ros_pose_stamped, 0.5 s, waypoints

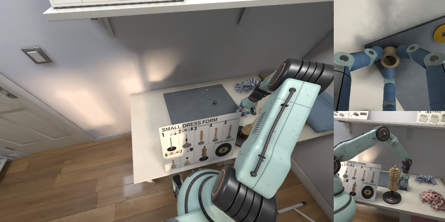R 374 -449 34, 0 -1 -100, 78 62 -1, 23, tips 0 -19 146, 18 10 146, -17 10 146. Base. Camera 42 194 725, 55 -13 -82, -22 -97 0
pose: {position: {x: 0.3735, y: -0.4488, z: 0.0339}, orientation: {x: 0.434, y: 0.901, z: -0.005, w: 0.003}}
gripper: {position: 0.0227}
thumb: {thumb_x: 0.0000, thumb_y: -0.0185, thumb_z: 0.1461}
index: {index_x: 0.0176, index_y: 0.0100, index_z: 0.1460}
middle: {middle_x: -0.0167, middle_y: 0.0096, middle_z: 0.1463}
base: {forward: 0.0000, left: 0.0000, turn_left: 0.000}

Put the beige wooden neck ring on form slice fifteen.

pose: {position: {x: 0.3252, y: -0.4200, z: 0.2258}, orientation: {x: 0.459, y: 0.889, z: -0.004, w: 0.005}}
gripper: {position: 0.0082}
thumb: {thumb_x: 0.0000, thumb_y: -0.0121, thumb_z: 0.1435}
index: {index_x: 0.0090, index_y: 0.0055, index_z: 0.1421}
middle: {middle_x: -0.0086, middle_y: 0.0047, middle_z: 0.1422}
base: {forward: 0.0000, left: -0.0001, turn_left: 0.000}
